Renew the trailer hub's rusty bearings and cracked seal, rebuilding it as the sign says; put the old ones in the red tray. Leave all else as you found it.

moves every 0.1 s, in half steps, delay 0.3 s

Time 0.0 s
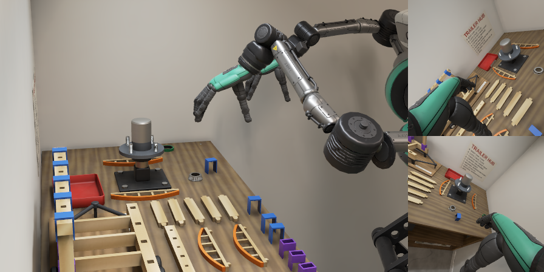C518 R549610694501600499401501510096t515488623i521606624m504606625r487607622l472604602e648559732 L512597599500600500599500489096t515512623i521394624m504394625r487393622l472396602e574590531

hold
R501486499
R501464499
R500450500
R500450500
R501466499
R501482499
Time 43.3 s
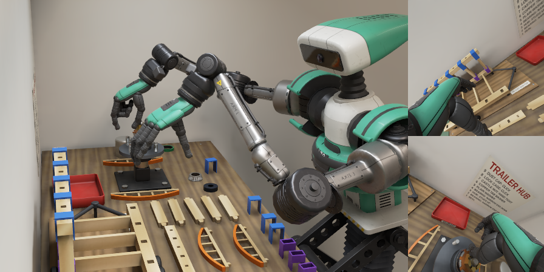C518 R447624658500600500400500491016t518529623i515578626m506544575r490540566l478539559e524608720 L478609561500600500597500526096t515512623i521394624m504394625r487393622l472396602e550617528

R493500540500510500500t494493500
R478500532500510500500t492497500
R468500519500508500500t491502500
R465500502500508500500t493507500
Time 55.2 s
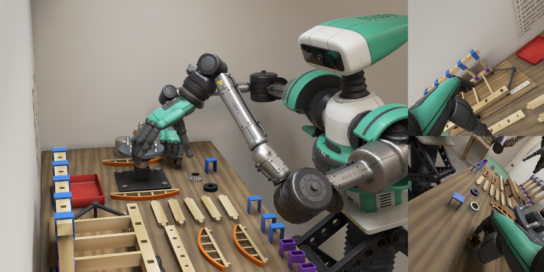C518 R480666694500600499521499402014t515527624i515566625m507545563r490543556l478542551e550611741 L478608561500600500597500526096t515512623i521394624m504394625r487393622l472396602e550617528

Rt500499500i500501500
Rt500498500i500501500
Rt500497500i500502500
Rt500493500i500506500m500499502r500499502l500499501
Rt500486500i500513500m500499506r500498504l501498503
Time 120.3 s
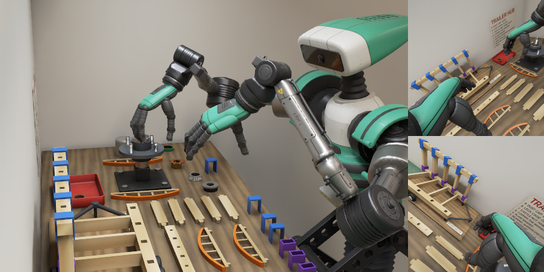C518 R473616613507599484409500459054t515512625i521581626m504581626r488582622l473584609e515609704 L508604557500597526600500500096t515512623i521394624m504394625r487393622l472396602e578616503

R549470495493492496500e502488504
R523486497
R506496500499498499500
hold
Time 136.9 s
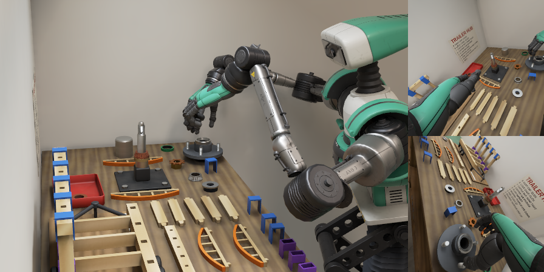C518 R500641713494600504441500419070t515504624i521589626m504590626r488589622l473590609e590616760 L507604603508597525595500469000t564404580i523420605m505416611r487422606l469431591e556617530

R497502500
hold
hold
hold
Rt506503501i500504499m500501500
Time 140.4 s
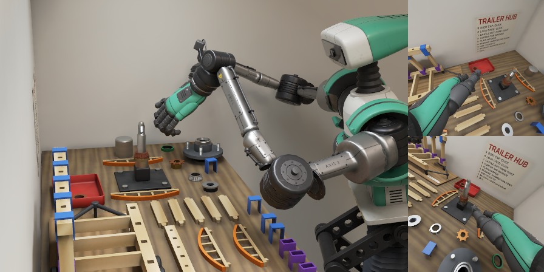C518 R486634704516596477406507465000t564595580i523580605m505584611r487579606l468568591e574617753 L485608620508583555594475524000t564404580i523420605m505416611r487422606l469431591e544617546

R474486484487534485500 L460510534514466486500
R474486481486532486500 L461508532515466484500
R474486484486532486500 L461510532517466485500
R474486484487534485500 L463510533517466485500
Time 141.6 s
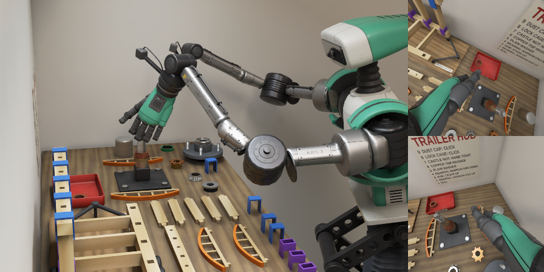C518 R470626692513578439411536528000t564595580i523580605m505584611r487579606l468568591e560613741 L460614641483561577546436561000t564404580i523420605m505416611r487422606l469431591e535614573

R477486481486532486500 L486504512
R477486481486534486500 L496498502501496499500
R478484479487534485500
R477486481487534485500
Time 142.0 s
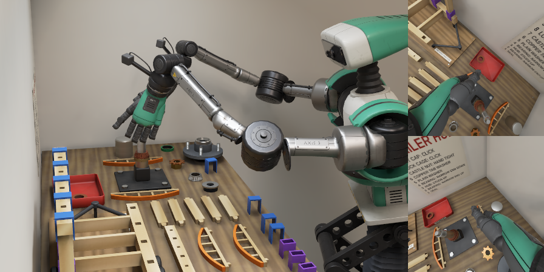C518 R464623688505571430424548543000t564595580i523580605m505584611r487579606l468568591e556611737 L453616647472556578526426562000t564404580i523420605m505416611r487422606l469431591e534609580

R477486481487534485500
R476488482486534486500
R477486481486534486500
R477484481487534485500
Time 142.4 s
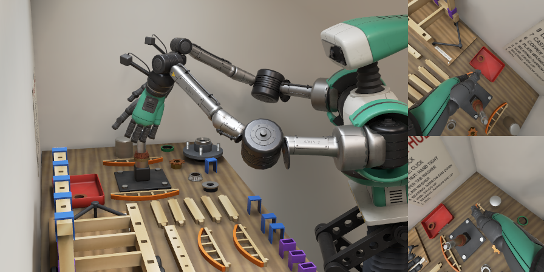C518 R459620684495564424441560554000t564595580i523580605m505584611r487579606l468568591e552608731 L453615647471556578524425562000t564404580i523420605m505416611r487422606l469431591e534608581

R478484479487532485500
R484490485488524489500
R493496493494514494500
hold
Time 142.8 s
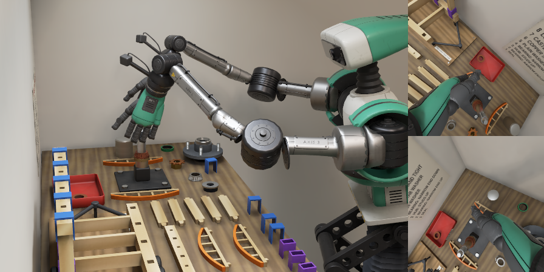C518 R454617680483558420461570560000t564595580i523580605m505584611r487579606l468568591e548605725 L452615647471556578524426562000t564404580i523420605m505416611r487422606l469431591e534609581

hold
hold
hold
R501522482 L502520518
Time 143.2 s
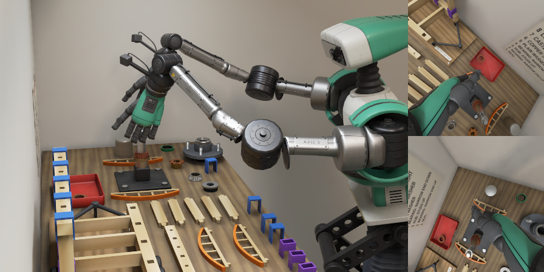C518 R451616678476555420472575560000t564595580i523580605m505584611r487579606l468568591e547604721 L452615647471556578524426562000t564404580i523420605m505416611r487422606l469431591e534609581

R501548465e501522501 L501542540
R502576449 L500566555
R502582449 L499574557
R502586458 L501580545501500501500
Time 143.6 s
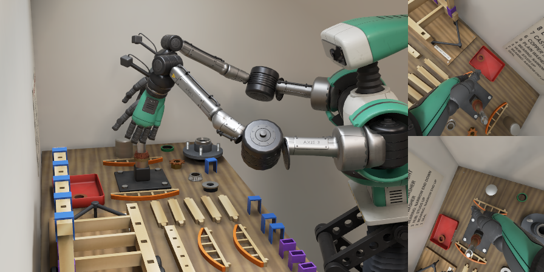C518 R452617677476555420472575560000t564595580i523580605m505584611r487579606l468568591e547605722 L453616648471556578524425562000t564404580i523420605m505416611r487422606l469431591e534609582

R501578470 L501574528
R500574483501498501500 L502570513
R501570487 L502566510
R502552486 L502550516
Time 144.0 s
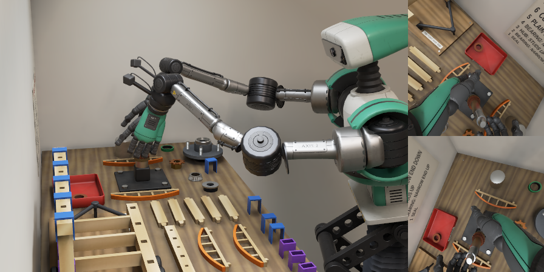C518 R452633668476555420472575560000t564595580i523580605m505584611r487579606l468568591e547613721 L452631659471555578525425562000t564404580i523420605m505416611r487422606l469431591e535615588

R502532480 L501530523
R501512473 L501510528
R501502470 L501502528
R501498479e497494494 L502498521
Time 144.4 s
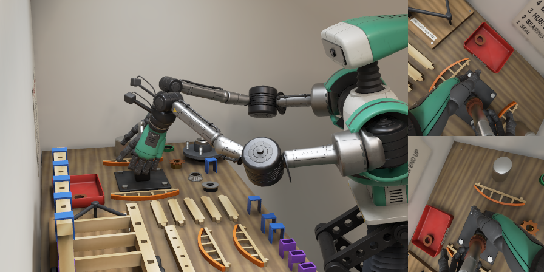C518 R452647664477555420471574560000t564595580i523580605m505584611r487579606l468568591e548620721 L452644662471555578525425561000t564404580i523420605m505416611r487422606l469431591e536622588

L502498518501500501500m500502501
Rr500497501 Lm500504501
Rm500497500r500496501 Lm500504502r500502501
Lm500505502r500503501
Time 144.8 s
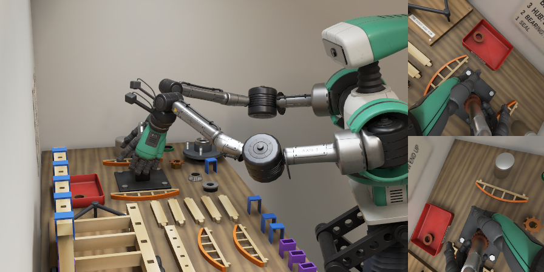C518 R452648661476557421471574561000t564595580i523580605m505586611r487581605l468568591e547620719 L452645665471556577525426563000t564404580i523420605m505413610r487420605l469431591e536621592

R501496484r500495501 L502496516m499505502
R501488484m500496500 L502488516m499506502
R501480484r500494501 L500480517
R501474484m500495500 L502474516m499507501r501504501
R501470484r501492500 L502472516m500509500
R502472486m500495500r502491500 L503470517m500510499r502507500
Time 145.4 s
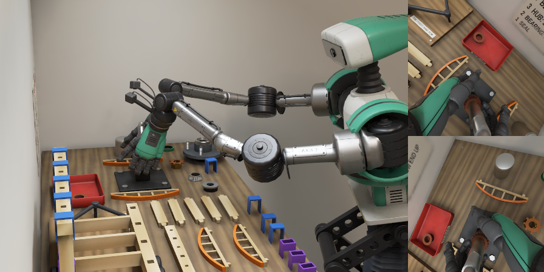C518 R452648661477557421471573562000t564595580i523580605m505586611r486581605l468568591e547619719 L452645665470557577524427564000t564404580i523420605m505413611r486420606l469431591e536621592

R502470486m500494499r502490500 L503470517m500511499e497480506
R502468486r502489499 L505466515m500511498r502509499
R502462486m500493498r503488499 L506462514m499512497r502510499
R503458489m499492498r503487498 L506458511r503511498
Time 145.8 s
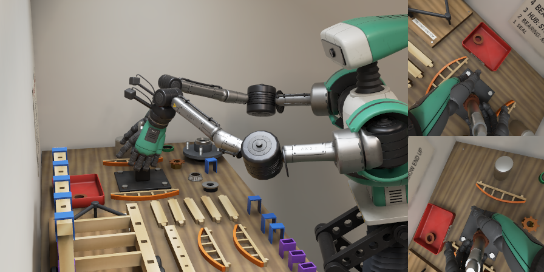C518 R452645661477557421472574562000t564595580i523580605m505586611r485583606l468568591e547618719 L452642665471557577524427564000t564404580i523420605m505412613r485417607l469431591e536619593

R504458490 L506458511m499511497r503511498
R503460489r502488498 L506458511r503510498
R504458487 L506456511e497470503
R504456487 L506454511e497464503
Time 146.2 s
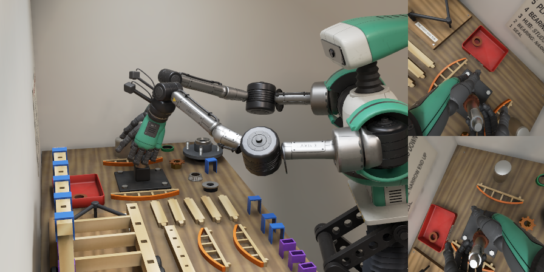C518 R452640662477557421472574561000t564595580i523580605m506584611r486581606l468568591e546616719 L452637665470556577524426563000t564404580i523420605m505415611r486420606l469431591e536616592

R505454486m500498500 L505452513m498506499
R505456486m499499500r501492498 L506454514
R504464487 L506462514m498505500
R502476486m499500501r501493499 Lm499504500r501505500e499482504
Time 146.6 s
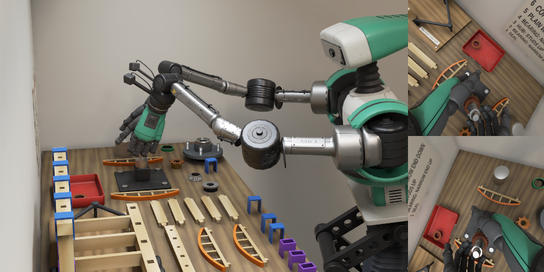C518 R452633662477557421471574561000t564595580i523580605m505581610r487577606l468568591e546613718 L452631664470556577524426563000t564404580i523420605m505418610r487423605l469431591e535611592

Rm500501501r500499500 Lm500502500r500502500
Rr500501500 Lm500502500
Rm501501500r500502501 Lm500501500r500501501
R501496499m501501500r500502501 L504494507m500501500r500500501
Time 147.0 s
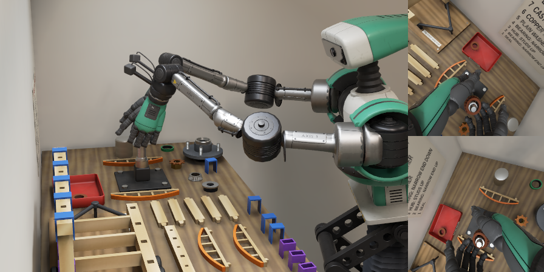C518 R452628661477556420471574561000t564595580i523580605m504581610r488573605l468568591e545610717 L452625665471556578525426563000t564404580i523420605m504420610r488426605l469431591e535607593

R501504499r500502501 L503502508m501501500r500500501
R500514500r500502501 L502512507m501501500
R500522500r499502501 L502522507m501500500r500499500
R500528500r499502501 L503526503r499498500
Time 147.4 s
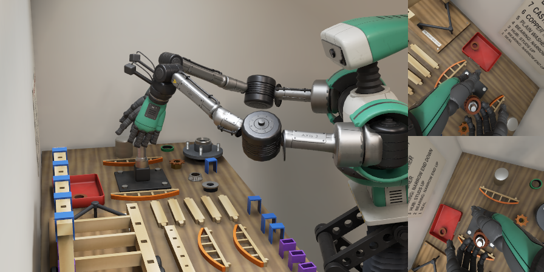C518 R452627660477556420471574560000t564595580i523580605m505584611r487575605l468568591e545610717 L452625665470555578525426562000t564404580i523420605m504418611r488424605l469431591e535607592

R501534501 L501534501r499497500
R500538503r500502500e506514511 L501538501m499500501
R500538503r500501500 L501538501m499499501
R500532500 L501534501
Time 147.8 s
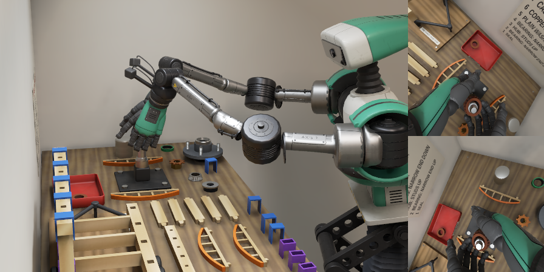C518 R452631660477556420471574560000t564595580i523580605m505584611r487577606l468568591e545612717 L452629666470555578525426562000t564404580i523420605m505417610r487424606l469431591e535609592

R500520500 L501520501
R501508501r500499500
R501500501
hold
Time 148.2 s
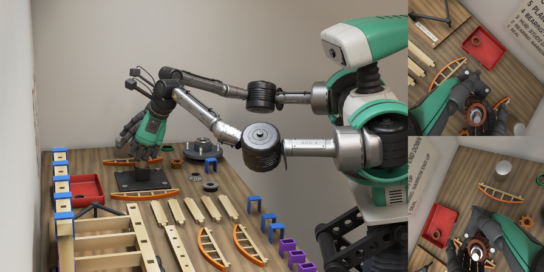C518 R452639660477556420471574560000t564595580i523580605m505584611r487579606l468568591e546615719 L452636666471555578525426562000t564404580i523420605m505416611r487422606l469431591e535614591

hold
hold
hold
L501498501
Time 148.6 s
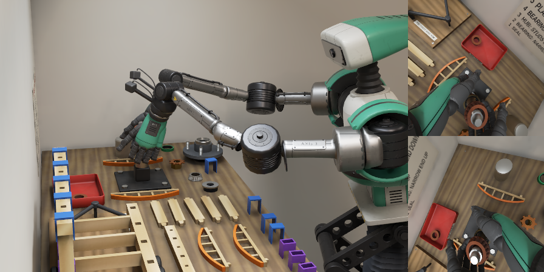C518 R452640660477555420471574560000t564595580i523580605m505584611r487578606l468568591e546616719 L452637666471555578525426562000t564404580i523420605m505416611r487422606l469431591e535615591

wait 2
R502510507 L501512496m500501500
R500524514 L503524489
R499530524 L501530476
R498518531 L501518467
R499484533 L502486466
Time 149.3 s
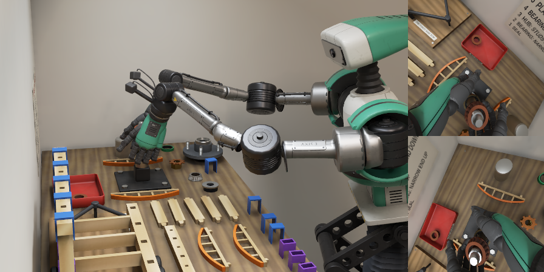C518 R452640661477555420471574560000t564595580i523580605m505584611r487578606l468568591e546616719 L452638666471555578525426562000t564404580i523420605m505416611r487422606l469431591e535615590

R502448530 L502450469m500499500
R502418527 L502420472
R502412530 L503410470e495452487
R501404531 L502402466e497446486
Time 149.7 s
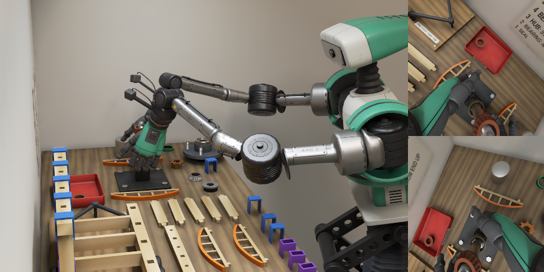C518 R452642667477555420471574560000t564595580i523580605m505584611r487578606l468568591e548618722 L452640659470555578525425562000t564404580i523420605m505416611r487422606l469431591e535619585

R501404534 L503402462
R502422524501498501500 L516422466499504501500
R500444517504494504500 L528446471496510504500
R500464506511484505500 L535472475492520509500
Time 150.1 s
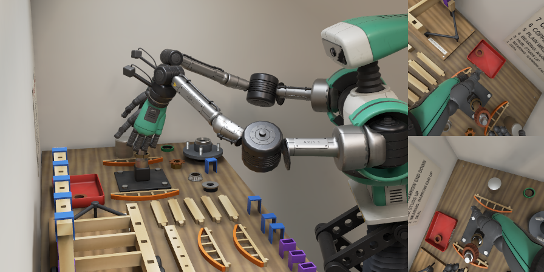C518 R452624673477556420471574560000t564595580i523580605m505584611r487578606l468568591e547610722 L453621653470555578525426562000t564404580i523420605m505416611r487422606l469431591e534610582

R499474499519474509500 L536484479488528513500
R497480494523470511500 L536490482485534513500
R498484496523470511500 L538490483483534515500
R500482494523470511500 L538490483485534516500
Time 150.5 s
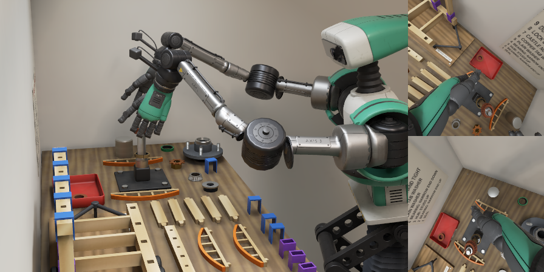C518 R452614676481559422465570562000t564595580i523580605m505584611r487578606l468568591e546603721 L459612647475557578534429562000t564404580i523420605m505416611r487422606l469431591e534607576

R501484493523470511500 L538492483486534514500
R501480490523470511500 L538490483486534514500
R501484490524470509500 L539490485485534513500
R501484487523470511500 L539490485483534515500e509496464
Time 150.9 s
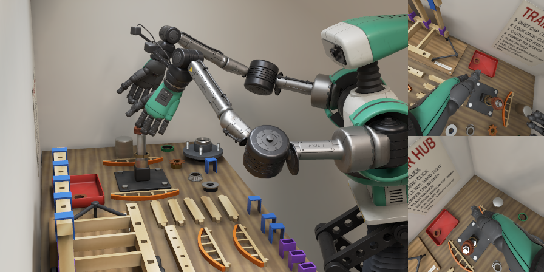C518 R452611676492570429446557562000t564595580i523580605m505584611r487578606l468568591e545598717 L466610644486564576555441559000t564404580i523420605m505416611r487422606l469431591e535609568

R502488486523470511500 L539492485483534515500e510494463
R504494484523470511500 L538490483486532514500
R502498483523470511500 L539490485486532514500
R502504483523470511500e501494499 L539492485486534514500
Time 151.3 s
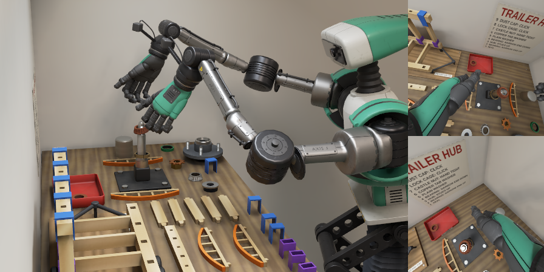C518 R452609674501580440430543557000t564595580i523580605m505584611r487578606l468568591e544594713 L474609640497571571573453550000t564404580i523420605m505416611r487422606l469431591e537609561

R504506484523470511500 L538492486483534515500
R505508486523470511500 L538490486483534515500
R504508484523470511500 L539490485485534513500
R502508486523470511500 L539490485486534514500
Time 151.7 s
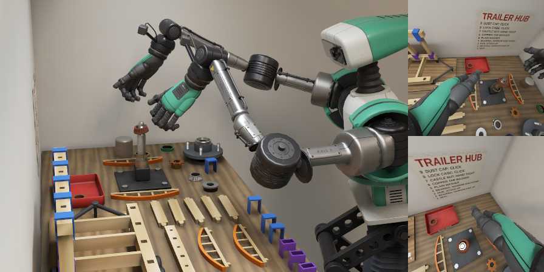C518 R453609671506589455416529546000t564595580i523580605m505584611r487578606l468568591e544593711 L482608637505578563587466536000t564404580i523420605m505416611r487422606l469431591e539609555

R504508484523470511500 L539492485486532514500
R505510486523470511500 L541492486486532514500
R504510487523470511500 L541492486485534513500
R504510487523470511500 L541490486483534515500
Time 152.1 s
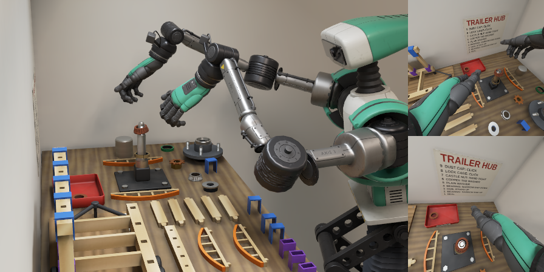C518 R454611669507595471406517531000t564595580i523580605m505584611r487578606l468568591e544593712 L490606634509585552596479517000t564404580i523420605m505416611r487422606l469431591e541609550

R504510487523470511500 L541490486483534515500
R505510486521470509500 L541492486485532516500
R504510487521472509500 L541492486486534514500
R503506491514480505500 L539492485486534514500
